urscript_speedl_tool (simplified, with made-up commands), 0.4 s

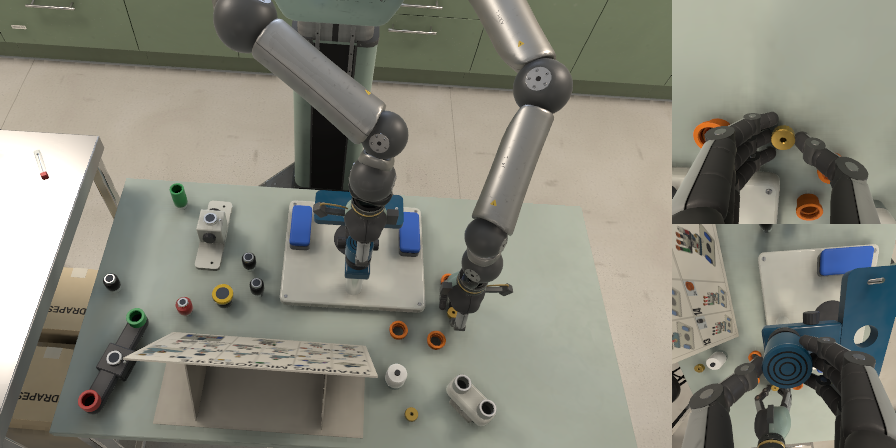R 95 966 571, 0 100 4, 4 -4 100, 46, tips 0 -29 144, 23 26 146, 0 34 147, -23 25 145. L 321 1163 520, -1 100 0, -5 0 -100, 23, tips 0 20 144, 23 -15 146, 0 -20 147, -23 -16 146. Base. Camera 1182, 4 84 54, 100 -5 0

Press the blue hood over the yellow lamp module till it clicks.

right: speedl(in_tool([0.001, 0.000, 0.009, 0.00, 0.00, 0.00]), a=5)
right: rq_move(193)
right: set_thumb([0.000, 0.000, 0.000])
right: set_index([0.000, 0.000, 0.000])
right: set_middle([0.000, 0.000, 0.000])
right: set_ring([0.000, 0.000, 0.000])
left: speedl(in_tool([0.000, 0.000, 0.000, 0.00, 0.00, 0.00]), a=5)
left: rq_move(238)
left: set_thumb([0.000, 0.000, 0.000])
left: set_index([0.000, 0.000, 0.000])
left: set_middle([0.000, 0.000, 0.000])
left: set_ring([0.000, 0.000, 0.000])
set_base([0.000, 0.000, 0.000])
